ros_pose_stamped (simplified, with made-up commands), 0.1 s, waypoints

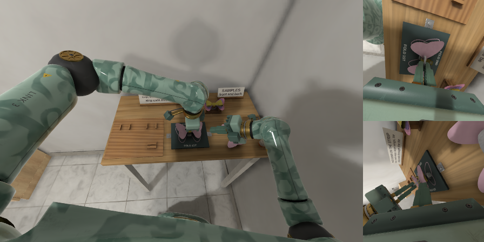R 470 -84 75, 27 78 -57, -19 -53 -82, 0. L 475 13 73, 14 2 -99, 98 17 14, 4. Base. Head 7 53. Camera 140 9 559, 60 7 -80, 12 -99 0
right_pose: {position: {x: 0.4701, y: -0.0841, z: 0.0753}, orientation: {x: -0.872, y: 0.151, z: -0.075, w: 0.460}}
right_gripper: {position: 0.0000}
left_pose: {position: {x: 0.4752, y: 0.0133, z: 0.0730}, orientation: {x: 0.643, y: 0.763, z: 0.053, w: 0.049}}
left_gripper: {position: 0.0043}
base: {forward: 0.0000, left: 0.0000, turn_left: 0.000}
head: {pan: 0.123, tilt: 0.927}

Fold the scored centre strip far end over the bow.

right_pose: {position: {x: 0.4701, y: -0.0841, z: 0.0757}, orientation: {x: -0.872, y: 0.151, z: -0.075, w: 0.460}}
right_gripper: {position: 0.0033}
left_pose: {position: {x: 0.4745, y: 0.0141, z: 0.0705}, orientation: {x: 0.641, y: 0.763, z: 0.060, w: 0.052}}
left_gripper: {position: 0.0049}
base: {forward: 0.0001, left: 0.0000, turn_left: 0.000}
head: {pan: 0.121, tilt: 0.926}
